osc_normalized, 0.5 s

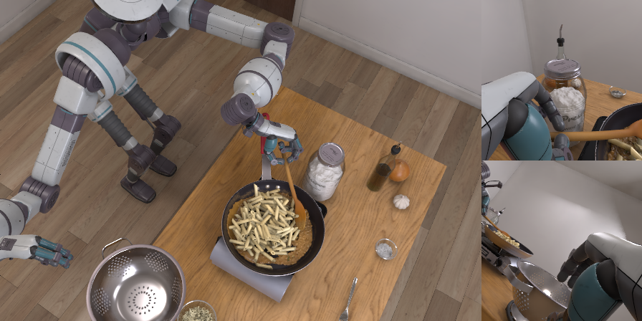R 441 -751 192, 66 23 -72, 66 29 69, 52, tips 21 22 153, 30 94 155, 6 94 154. L 829 -102 175, 45 -27 -85, -66 -74 -12, 0, tips 25 -41 134, 28 -68 136, 9 -55 81. Camera 1063 -869 1479, -24 45 -86, 85 52 4

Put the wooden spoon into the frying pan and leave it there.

[0.000, 0.000, 0.000, 0.000, 0.000, 0.000, 0.13, 0.000, 0.000, 0.000, 0.000, 0.000, 0.000, 0.000, 0.000, 0.000, 0.000, 0.000, 0.000, 0.000, 0.000, 0.000, 0.77, -0.007, 0.056, 0.007, -0.013, -0.078, -0.006, 0.000, 0.009, 0.065]
